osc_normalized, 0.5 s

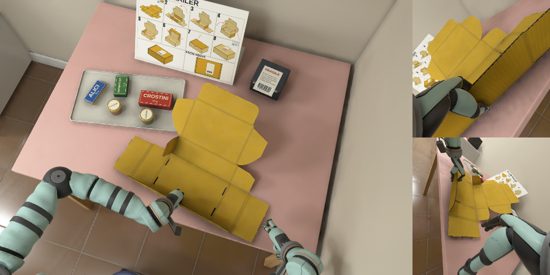R 509 -371 913, 0 0 -100, 71 70 0, 81, tips 13 -10 103, 18 90 104, 3 90 105. L 509 -40 809, -3 0 -100, -100 4 3, 0, tips 12 -35 104, 18 -44 105, 3 -45 104. Base. Camera 301 -247 2080, 35 16 -93, 41 -91 0

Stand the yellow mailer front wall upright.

[0.000, 0.000, 0.000, 0.000, 0.000, 0.000, -1.00, 0.000, 0.000, 0.000, 0.000, 0.000, 0.000, 0.000, 0.000, 0.000, 0.001, 0.000, -0.041, 0.000, 0.000, 0.000, 0.99, 0.000, 0.000, 0.000, 0.000, 0.000, 0.000, 0.000, 0.000, 0.000, 0.000, 0.000, 0.000]
